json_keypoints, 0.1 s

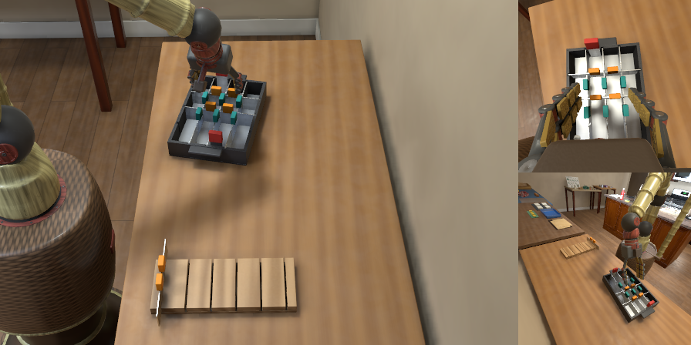R 491 232 132, 10 45 -89, 96 -28 -4, 84. Camera 499 -1036 1121, 5 70 -72, 100 -8 -1
{"arm": {"points": [479.0, 177.9, 238.1, 440.7, 246.9, 133.9, 540.4, 217.7, 129.8]}}

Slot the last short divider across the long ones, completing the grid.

{"arm": {"points": [460.4, 140.9, 249.6, 428.0, 214.0, 145.3, 526.9, 173.4, 141.1]}}
